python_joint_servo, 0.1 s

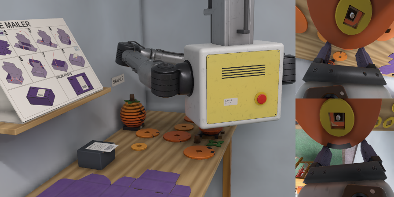R joints 79 41 -78 135 87 -100 26, 352 -138 186, 0 -1 -100, 92 -39 0, 81. L joints 101 17 -102 113 96 -78 -18, 406 -7 186, 1 1 -100, -92 39 0, 69. Torso joints 285. Base. Camera -1103 532 592, 95 -19 -24, -21 -98 -5
right.servo_j([1.371, 0.720, -1.363, 2.360, 1.521, -1.744, 0.448])
right.gripper.move(0.081)
left.servo_j([1.756, 0.289, -1.781, 1.977, 1.671, -1.368, -0.307])
left.gripper.move(0.069)
torso.move(0.285)
base.move(0.000, 0.000, 0.000)

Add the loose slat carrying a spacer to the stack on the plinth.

right.servo_j([1.334, 0.720, -1.385, 2.360, 1.462, -1.715, 0.443])
right.gripper.move(0.080)
left.servo_j([1.727, 0.278, -1.797, 1.977, 1.636, -1.345, -0.301])
